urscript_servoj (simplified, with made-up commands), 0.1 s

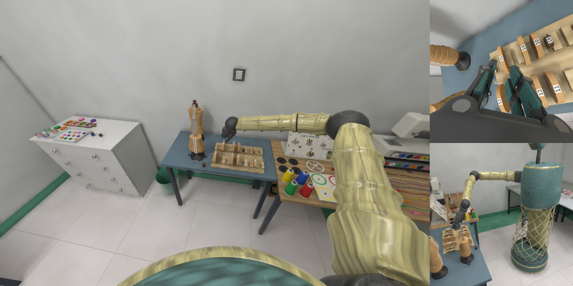R joints 96 43 67 93 61 53 -56, 926 -243 185, 55 -2 -84, -72 -52 -46, 29. Torso joints 721. Base. Head -10 40. Camera 134 -15 821, 75 -14 -64, -18 -98 0
servoj([1.6723, 0.7523, 1.1624, 1.6254, 1.0634, 0.9210, -0.9787])
rq_move(190)
set_torso([0.721])
set_base([0.000, 0.000, 0.0000])
set_head([-0.1784, 0.6993])

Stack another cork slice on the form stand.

servoj([1.6723, 0.7424, 1.1683, 1.5046, 1.3528, 0.9309, -1.3974])
set_torso([0.723])
